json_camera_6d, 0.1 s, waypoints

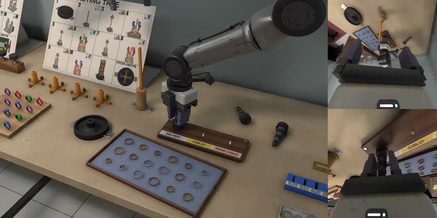R 42 21 1032, 0 82 57, 64 44 -63, 31. L -99 -311 1055, 10 93 35, 92 -22 32, 94. Base. Camera 670, 0 -82 -57
{"right": {"position": [0.042, 0.021, 1.032], "rotation": [0.766, -0.369, 0.527, 0.643, 0.439, -0.627], "gripper": 0.031}, "left": {"position": [-0.099, -0.311, 1.055], "rotation": [-0.370, -0.291, 0.882, 0.924, -0.216, 0.316], "gripper": 0.094}, "base": [0.000, 0.000, 0.000]}

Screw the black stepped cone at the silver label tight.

{"right": {"position": [0.042, 0.021, 1.032], "rotation": [0.218, -0.561, 0.799, 0.976, 0.125, -0.179], "gripper": 0.031}, "left": {"position": [-0.099, -0.311, 1.055], "rotation": [-0.371, -0.297, 0.880, 0.923, -0.219, 0.316], "gripper": 0.094}, "base": [0.000, 0.000, 0.000]}
